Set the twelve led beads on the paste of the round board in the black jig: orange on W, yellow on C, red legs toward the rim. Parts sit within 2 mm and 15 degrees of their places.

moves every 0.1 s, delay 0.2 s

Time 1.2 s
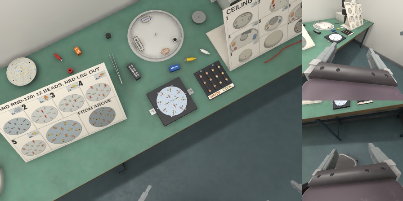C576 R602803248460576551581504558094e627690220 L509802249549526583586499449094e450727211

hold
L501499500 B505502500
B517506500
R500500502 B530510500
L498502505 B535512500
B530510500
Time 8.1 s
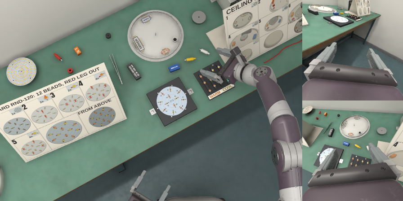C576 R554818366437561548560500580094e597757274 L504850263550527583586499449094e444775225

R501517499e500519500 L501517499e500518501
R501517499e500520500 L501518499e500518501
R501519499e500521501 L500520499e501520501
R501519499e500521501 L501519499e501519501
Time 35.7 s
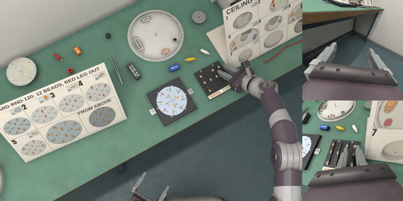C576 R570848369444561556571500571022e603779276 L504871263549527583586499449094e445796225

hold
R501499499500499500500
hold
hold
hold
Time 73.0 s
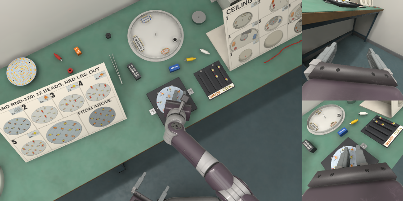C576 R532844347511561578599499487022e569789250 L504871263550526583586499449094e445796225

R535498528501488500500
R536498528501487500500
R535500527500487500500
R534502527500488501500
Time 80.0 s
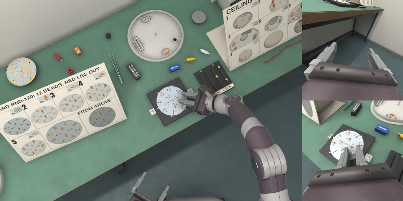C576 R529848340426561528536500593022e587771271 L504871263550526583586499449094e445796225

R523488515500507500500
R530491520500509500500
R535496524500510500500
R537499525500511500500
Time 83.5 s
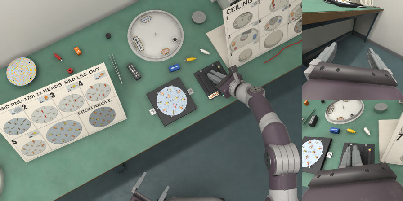C576 R554844362447561560575500566007e594769271 L504871263549526583586499449094e444796225

R463498488500513500500
R469499490500511500500
R475499492500509500500
R479499493500508500500
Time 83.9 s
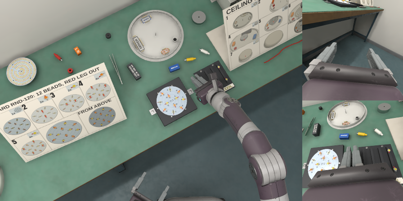C576 R539844358460561568586500551007e581767266 L504871263550526583586499449094e445796225

R481499495500507500500
R485500495500505501500
R490502493500503501500
R492501494500503500500
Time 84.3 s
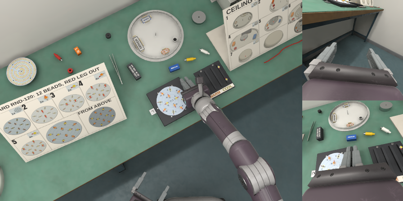C576 R530844356467561572591500542007e576775260 L504871263550526583586499449094e445796225

R492501495500503500500
R492500496500504500500
R491500496500504500500
R491500497500503500500
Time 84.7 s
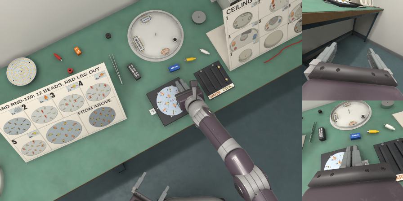C576 R526845354471561573593500537007e575782255 L504871263550527583586499449094e445796225

R488504495500504500500
R483507494500506500500
R486506495501505501500
R493503497501503501500e495514497 Le499500500
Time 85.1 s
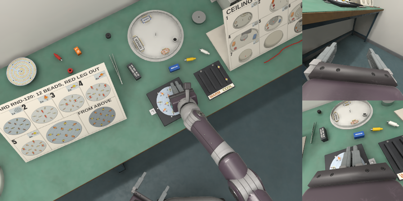C576 R520846352476561575595499531007e570789254 L504871263549527583586499449094e445796225

hold
hold
hold
hold
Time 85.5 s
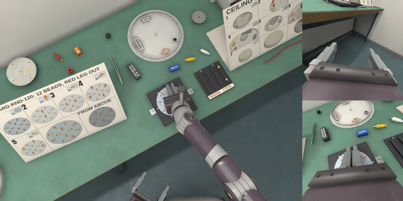C576 R518847352477561576596500528007e569792253 L504871263549527583586499449094e444795225

hold
R501501499
R501502499
R501502499e498498502
R501501499
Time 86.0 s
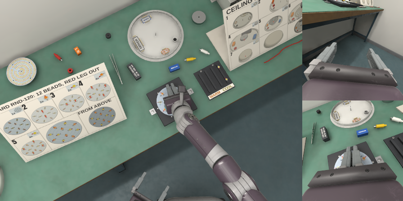C576 R518848352477561576596500528007e569793253 L504871263550526583586499449094e444796225

R500501499500500500500
hold
R501499499
hold
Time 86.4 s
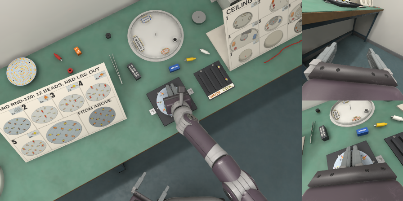C576 R518849352478561576596500528007e569792253 L504871263550526583586499449094e444796225

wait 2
R501499500500500500515
hold
R501499499
hold
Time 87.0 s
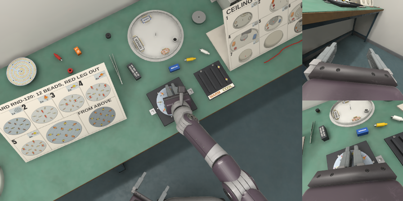C576 R518849352478561576596500528022e569792254 L504871263550526583586499449094e444796225

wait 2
R502494499
R505489500
R515487502
R526489504
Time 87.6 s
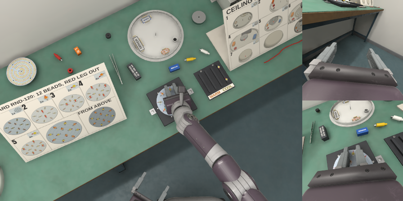C576 R519848352478561576596500528022e569790253 L504871263550526583586499449094e444796225

R534492506
R539496507
R542498507500501500500
R542499507
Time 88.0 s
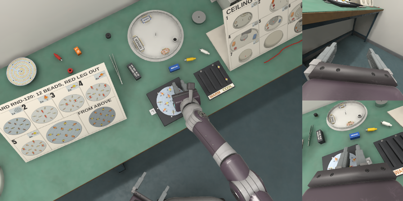C576 R530844354477561576596500529022e576784253 L504871263550526583586499449094e444796225

R542499507
R542498507
R541499507
R541500507500501499500
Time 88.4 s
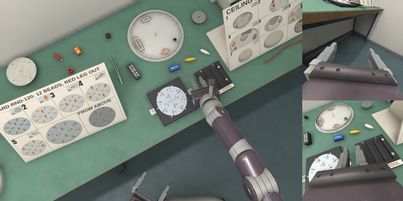C576 R548844357478561576596500528022e585777255 L504871263550526583586499449094e444796225

R542502507
R540503507500501500500
R534507505
R526508504
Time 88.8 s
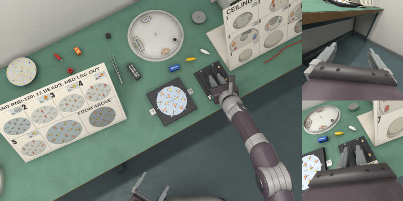C576 R566845361479561576596500527022e592771260 L504871263550526583586499449094e444796225

R515505502
R507502501
R502499500
hold
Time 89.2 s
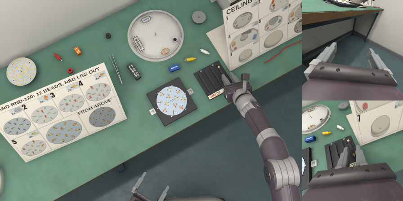C576 R575848362479561576596500527022e595771263 L504871263549527583586499449094e444796225

hold
hold
hold
R500501499
R499504499
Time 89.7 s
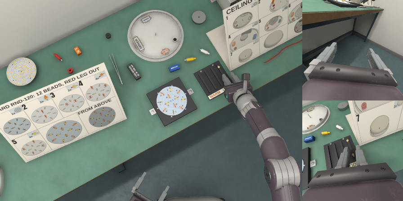C576 R575848362479561576596500527022e595771263 L504871263550526583586499449094e444796225

R499505499
R500503499
R500501499
hold
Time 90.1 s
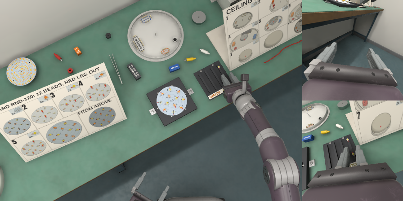C576 R575849362479561576596500527022e595773263 L504871263550527583586499449094e444796225

hold
R501499499500500500485
hold
hold
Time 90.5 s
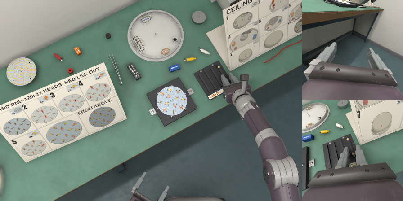C576 R575850362479561576596500527011e595773263 L504871263550526583586499449094e444796225

hold
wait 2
R499494498
R496489497500498500500
R486488494500493500500
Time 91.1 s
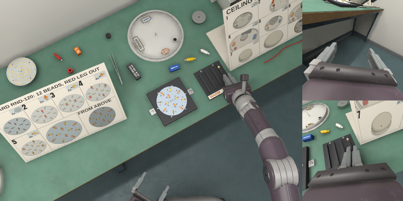C576 R575849362479561576596500527007e595772263 L504871263550527583586499449094e444796225

R475489490500489500500
R466491487500485500500
R461494485500483500500
R459497484500482501500
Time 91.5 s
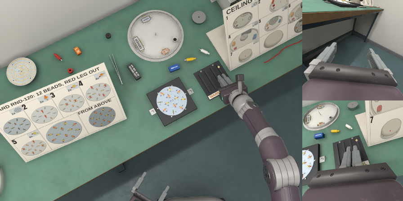C576 R564844359468561572591499541007e593766263 L504871263549526583586499449094e444796225

R459498483500481501500
R458499483500480500500
R459499484500481500500
R458499484500481501500
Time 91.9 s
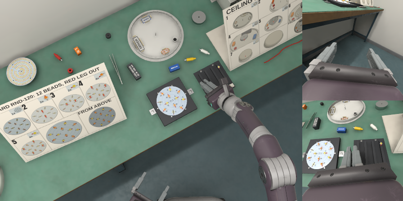C576 R546844352449561561576499565007e589765264 L504871263549526583586499449094e444796225

R458499483500481501500
R458499483500481501500
R459499483500481501500
R459500484500481500500
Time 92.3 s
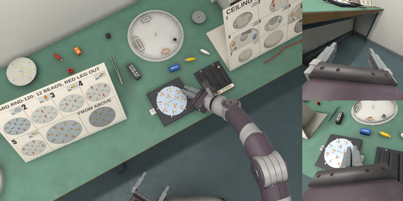C576 R527844345434561544555500583007e583768266 L504871263549526583586499449094e444796225

R461502484500482500500
R467506486500485501500
R475508489500488501500
R486506494500493501500
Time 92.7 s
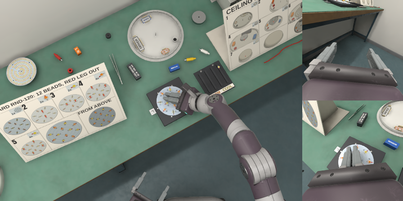C576 R511846338425561525532500595007e577774269 L504871263549527583586499449094e444796225

R495502497
hold
hold
hold
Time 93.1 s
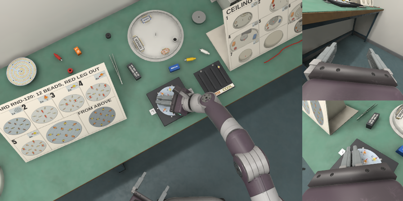C576 R507847337423561520526501596007e575777270 L504871263549526583586499449094e444796225

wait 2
R500501499501499500500
R500502499
R501502500500500500500
R501502500
R501501499
